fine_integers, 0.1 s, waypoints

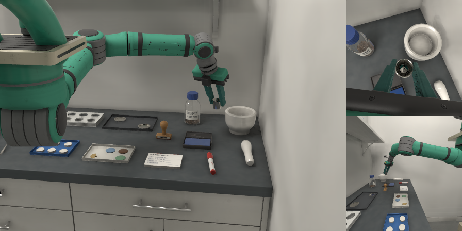R 743 -405 154, 42 -22 -88, -47 -88 0, 39. Camera -668 -412 644, 92 12 -37, 13 -99 0
74263,-40531,15419,28539,-7064,7162,3855

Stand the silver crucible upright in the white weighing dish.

79441,-48216,15239,27830,-8418,7189,2988
